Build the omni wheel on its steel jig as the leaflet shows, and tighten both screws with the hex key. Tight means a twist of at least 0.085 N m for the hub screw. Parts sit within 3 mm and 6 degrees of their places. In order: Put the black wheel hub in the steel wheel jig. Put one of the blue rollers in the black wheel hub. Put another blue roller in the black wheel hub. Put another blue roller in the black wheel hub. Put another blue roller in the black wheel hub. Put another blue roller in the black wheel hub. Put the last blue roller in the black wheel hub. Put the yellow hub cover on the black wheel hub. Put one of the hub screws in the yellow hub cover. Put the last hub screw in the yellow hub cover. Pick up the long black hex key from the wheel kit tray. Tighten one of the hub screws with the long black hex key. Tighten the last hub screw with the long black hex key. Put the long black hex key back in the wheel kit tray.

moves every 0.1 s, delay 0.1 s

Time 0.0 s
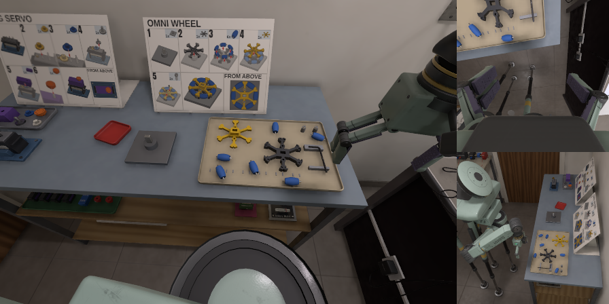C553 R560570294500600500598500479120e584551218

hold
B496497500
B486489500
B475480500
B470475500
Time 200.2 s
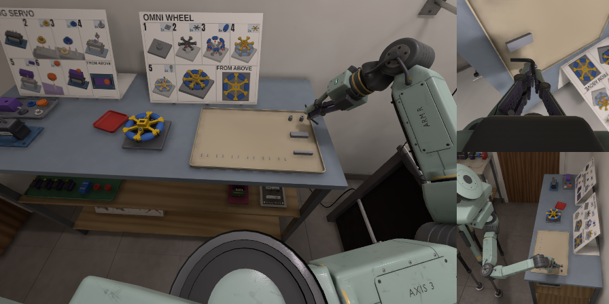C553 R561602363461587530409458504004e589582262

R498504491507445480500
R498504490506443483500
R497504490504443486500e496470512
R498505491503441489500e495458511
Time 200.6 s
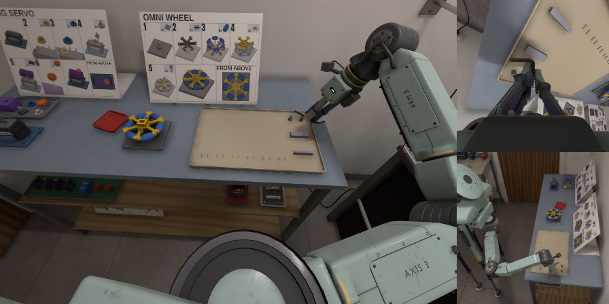C553 R560604359471595508436487425004e587575269

R499504491502440492500e493456509
R498504491501441496500e490460513
R498504491499441498500e488465515
R498504490497440501500e487473517
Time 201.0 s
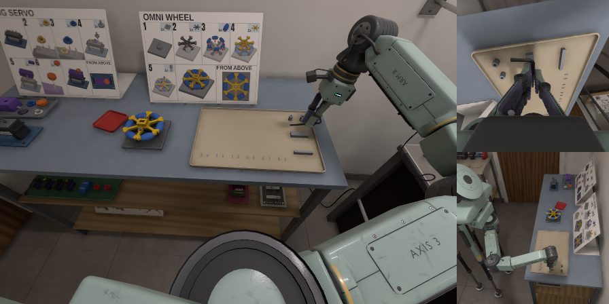C553 R559605355479597490503491400004e583558274

R498504491496441504500e488483519
R498504491495441508500e488488520
R498505491493441510500e487488519
R499507491492445512500e489496519
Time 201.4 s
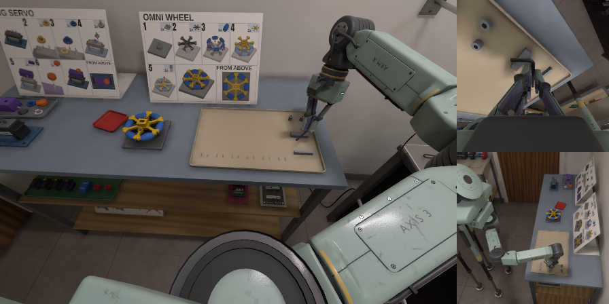C553 R559607351488595470577490437004e578552281

R498509492492451512500e492504517
R499512495494469509500e496507511
R500512498497484505500e498504506
R500508499499494502500e499500502
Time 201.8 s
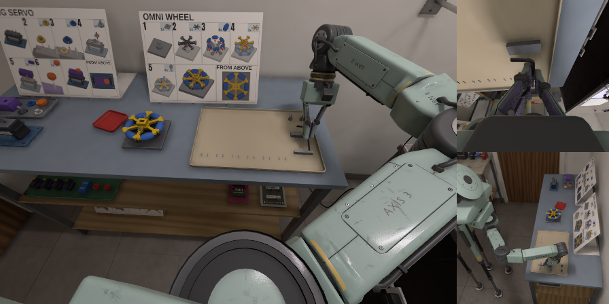C553 R558612349497590456600500492004e576554286

hold
hold
hold
R500500500500500500500
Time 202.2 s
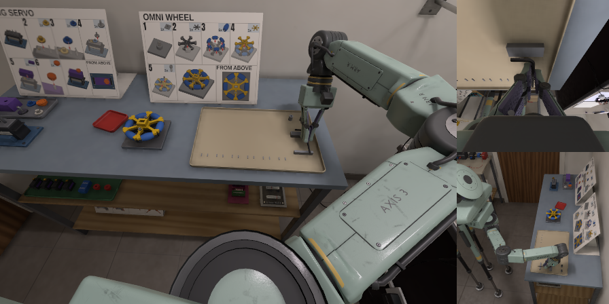C553 R558612348497590456600500494004e576553286

R500502500
R500504500499499500500
R500505500
R500505501
R500505500499499500500
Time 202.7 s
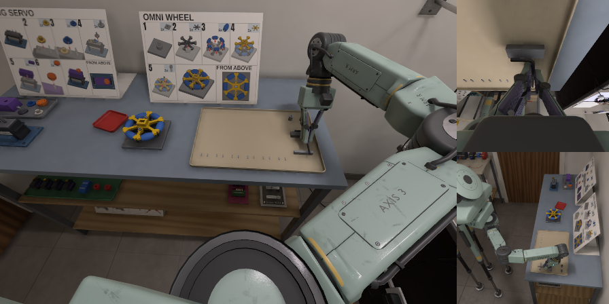C553 R558614348498589455600500495004e576554287

R499505500
hold
R500501500
hold
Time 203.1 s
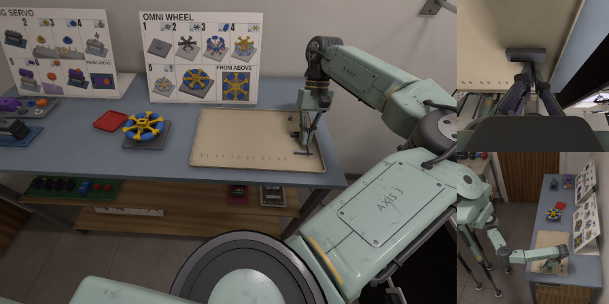C553 R558616348498589455600500496004e576555288

hold
R500500500500500500514
R500500500500500500508
hold
hold
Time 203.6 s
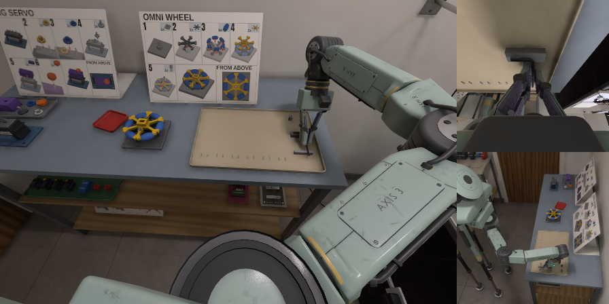C553 R558616348498589455600500496014e576555288

hold
hold
R500495503
R500488505500501500500
R500475507500506500500
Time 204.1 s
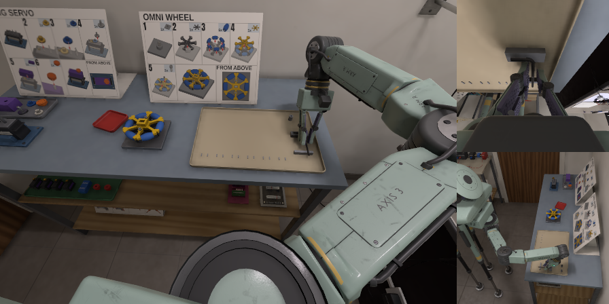C553 R558614349498589455600500495014e575554289

R500462506500511500540
R500452504500517500540e492476499
R499449502500521500540e490469495
R499459501500518500540e490471495
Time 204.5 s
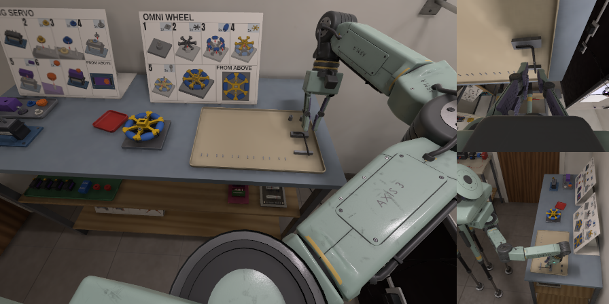C553 R558598351490589456597500477023e572545288

R499471500500513500500e492479496
R500486500e496489498
hold
hold
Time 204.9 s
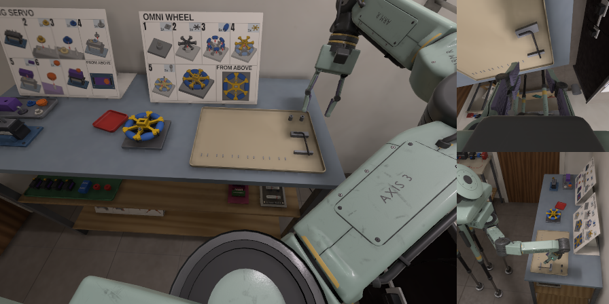C553 R558587351483589458592500462058e570539287

hold
R500500500500501500500
hold
R500500500500500500500
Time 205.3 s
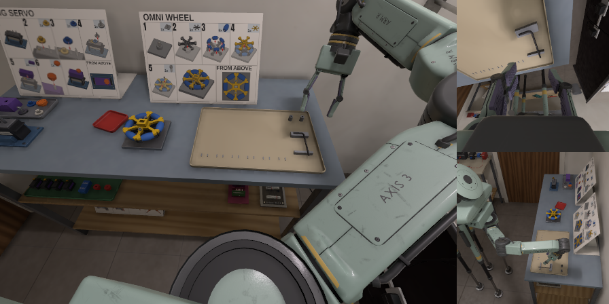C553 R558588351482589458592500461060e570540287

hold
hold
hold
hold
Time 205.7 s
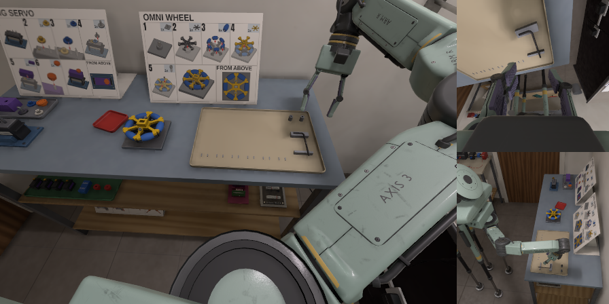C553 R558588351483589458592500462060e570540287

hold
hold
hold
hold
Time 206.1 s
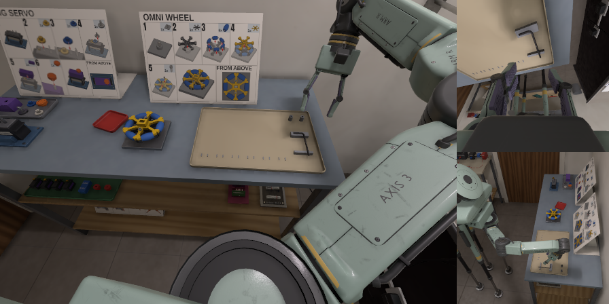C553 R558588351483589458592500462060e570540287

done
